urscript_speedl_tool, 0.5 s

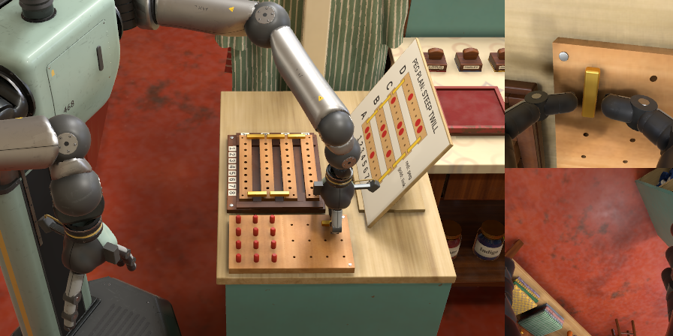R -255 1018 811, 0 100 0, 44 0 90, 126, tips 0 -75 145, 23 74 147, 0 74 147, -23 74 147. L 202 1288 1233, -1 100 8, 2 8 -100, 18, tips 0 19 129, 23 -102 129, 0 -16 131, -23 -103 129. Base. Camera 1300, 1 67 74, 100 -1 0

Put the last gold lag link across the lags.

speedl(in_tool([0.000, 0.000, 0.000, 0.00, 0.00, 0.00]), a=5) # right
rq_move(0) # right
set_thumb([0.000, 0.000, 0.000]) # right
set_index([0.000, 0.000, 0.000]) # right
set_middle([0.000, 0.000, 0.000]) # right
set_ring([0.000, 0.000, 0.000]) # right
speedl(in_tool([-0.001, 0.001, 0.009, 0.00, 0.00, 0.00]), a=5) # left
rq_move(251) # left
set_thumb([0.000, -0.007, 0.000]) # left
set_index([0.000, 0.000, 0.000]) # left
set_middle([0.000, 0.011, 0.001]) # left
set_ring([0.000, 0.000, 0.000]) # left
set_base([0.000, 0.000, 0.000])
